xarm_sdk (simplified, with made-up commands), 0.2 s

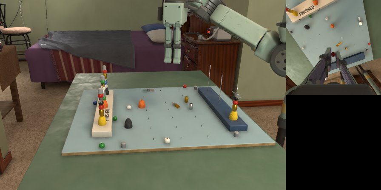R 627 50 183, 1 -1 -100, -39 -92 0, 12. Base. Camera 774 783 355, -7 -93 -37, -100 8 0
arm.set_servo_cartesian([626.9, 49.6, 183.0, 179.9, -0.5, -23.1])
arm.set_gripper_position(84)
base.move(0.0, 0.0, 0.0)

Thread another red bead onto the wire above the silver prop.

arm.set_servo_cartesian([580.8, 81.9, 179.2, 179.9, 0.0, -15.9])
arm.set_gripper_position(58)
base.move(-0.1, 0.0, 0.0)
